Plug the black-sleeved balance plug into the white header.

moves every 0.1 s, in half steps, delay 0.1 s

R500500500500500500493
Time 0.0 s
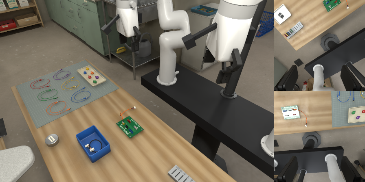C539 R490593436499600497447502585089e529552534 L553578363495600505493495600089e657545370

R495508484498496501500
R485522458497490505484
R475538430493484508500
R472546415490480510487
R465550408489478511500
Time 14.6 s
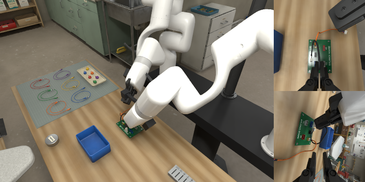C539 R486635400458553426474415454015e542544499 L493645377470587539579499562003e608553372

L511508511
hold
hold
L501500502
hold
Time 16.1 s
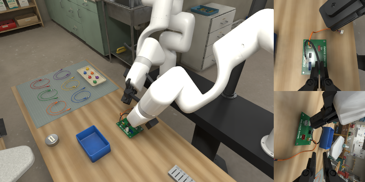C539 R486635400458553426474415454015e542544499 L495646379470587540579498562003e609553373

L500508500500496500500
L500512500
L500510500
L500506500
L502506499
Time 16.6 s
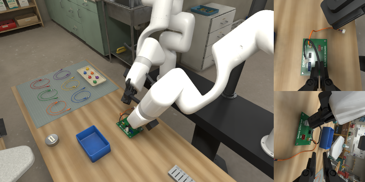C539 R486635400458553426474415454015e542544499 L495648379470587539577498563003e609553373

L501508502
L501510502499500498500
L504512502
L504516502
L507520502500500497500
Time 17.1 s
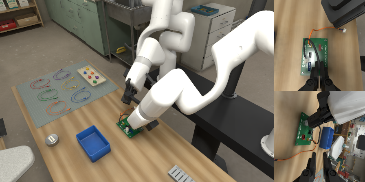C539 R486635400458553426474415454015e542544499 L495648379469587539577499564003e608553373

L507526502501500494500
L510532503
L511538504498502494500
L511540504498502494500
L512540503
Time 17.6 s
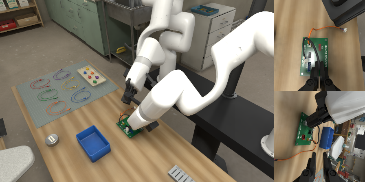C539 R486635400458553426474415454015e542544499 L495650379469587539577499563003e608553373

L514538504
L514538504498500491500
hold
hold
L507526502499500496500
L501514502500500500500
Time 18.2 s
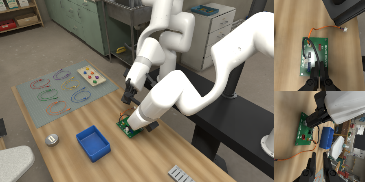C539 R486635400458553426474415454015e542544499 L495650379469587539577499563003e608553373

L500508500
L500502500
L500500500
L500498500
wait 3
L500500500500500500510
hold
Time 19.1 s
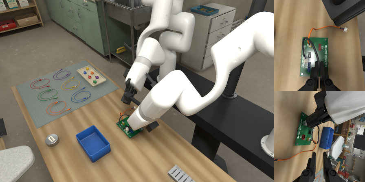C539 R486635400458553426474415454015e542544499 L495650379469587539577499563003e608553373

hold
hold
L502500499
R497492502 L507490492
R493480508501500502500 L512478483
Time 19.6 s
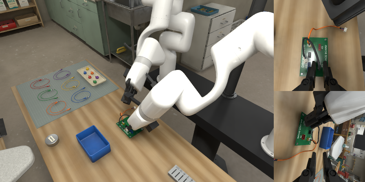C539 R486635400459553426474415454015e542544499 L496650379469587539577499563016e608553373

R490468513501502502500 L520462471
R490464516501504502500 L527456466
R488460517501504502500 L531450462
R487460516 L529448462
R490468513503502500500 L525458467
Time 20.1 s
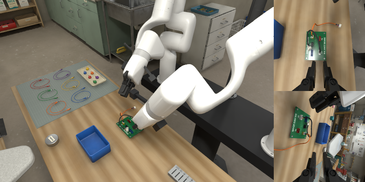C539 R483626403456553427474415454015e548544509 L502639371469587538577500563016e616549371

R493478508 L519466475
R498488504 L513482487
L503492495
hold
hold
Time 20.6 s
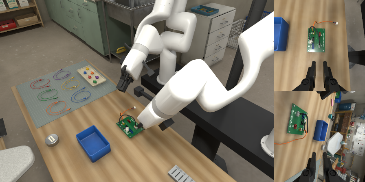C539 R482622405456553428474415453015e552545515 L505634367469587539577499563016e621547370

hold
hold
hold
R500502500
hold
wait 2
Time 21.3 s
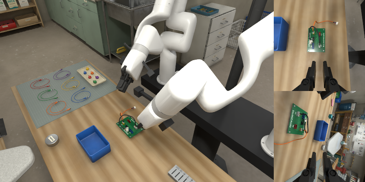C539 R482622405456553428474415453015e551545515 L505634367469587539577499563016e621548370

hold
hold
hold
hold
hold
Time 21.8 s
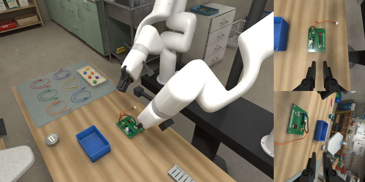C539 R482622405456553428474415453015e551545515 L505634367469587539577499563016e621548370

hold
hold
hold
hold
hold
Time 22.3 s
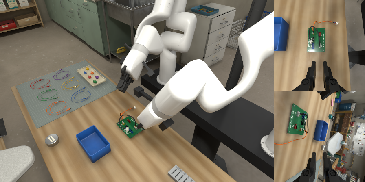C539 R482622405456553428474415453015e551545515 L505634367469587539577499563016e621548370

done
